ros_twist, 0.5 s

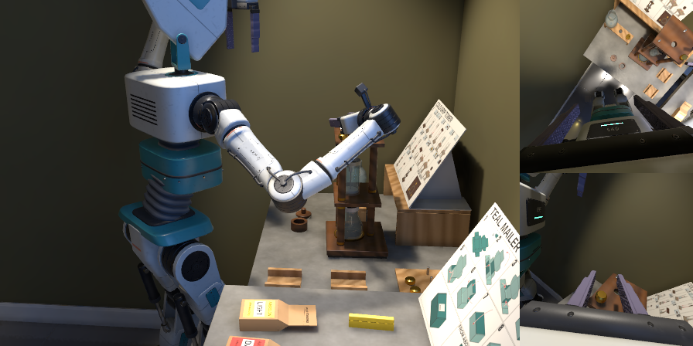R 387 -370 1160, 36 91 -23, 93 -32 18, 50. L 303 3 1350, 0 0 -100, 0 -100 0, 128. Base. Camera -721 -1444 1555, 56 75 -34, 79 -61 -3

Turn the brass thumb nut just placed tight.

right_twist: {linear: {x: -0.005, y: 0.002, z: -0.007}, angular: {x: -0.91, y: -0.21, z: 0.67}}
right_gripper: {position: 0.050}
left_twist: {linear: {x: 0.000, y: 0.000, z: 0.000}, angular: {x: 0.00, y: 0.00, z: 0.00}}
left_gripper: {position: 0.128}
cmd_vel: {linear: {x: 0.000, y: 0.000}, angular: {z: 0.000}}
